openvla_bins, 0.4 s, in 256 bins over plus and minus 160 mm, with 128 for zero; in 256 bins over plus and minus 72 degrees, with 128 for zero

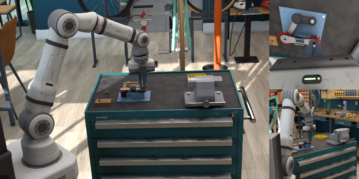R 37 -15 2019, 7 92 39, 99 -12 11, 7. Base. Camera 856, -6 -92 -40

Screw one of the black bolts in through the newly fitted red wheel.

129 128 128 128 128 128 51 128 128 128
